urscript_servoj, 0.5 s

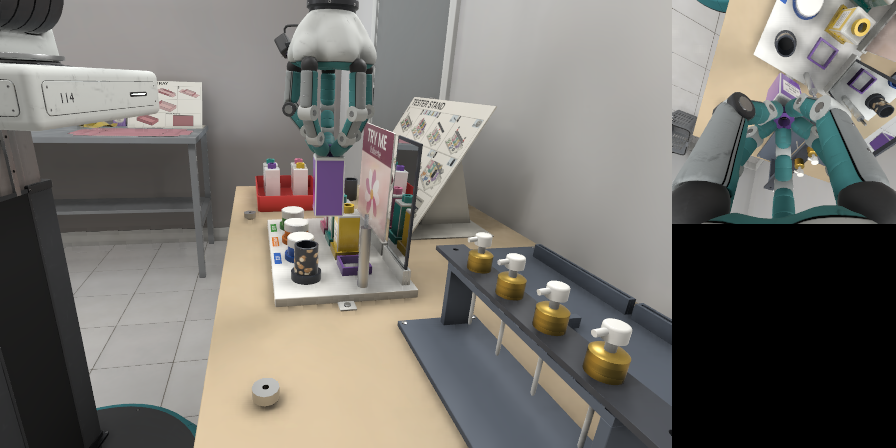R joints 10 19 115 -1 45 0, 526 -79 225, 0 -1 -100, 99 -15 0, 16, tips 0 -16 145, 15 -5 147, 9 13 145, -10 12 146, -15 -5 146. Torso joints 764. Base. Camera 568 -597 299, -5 94 -33, 100 7 3
servoj([0.1668, 0.3373, 2.0064, -0.0087, 0.7919, -0.0074])
rq_move(230)
set_thumb([0.000, -0.016, 0.145])
set_index([0.015, -0.005, 0.147])
set_middle([0.009, 0.013, 0.145])
set_ring([-0.010, 0.012, 0.146])
set_little([-0.015, -0.005, 0.146])
set_torso([0.764])
set_base([0.000, 0.000, 0.0000])

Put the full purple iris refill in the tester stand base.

servoj([0.0669, 0.3910, 1.9825, -0.0040, 0.7639, -0.6419])
rq_move(253)
set_thumb([0.000, -0.007, 0.140])
set_index([-0.001, -0.001, 0.138])
set_middle([0.002, 0.004, 0.139])
set_ring([-0.001, 0.002, 0.139])
set_little([0.001, -0.001, 0.137])
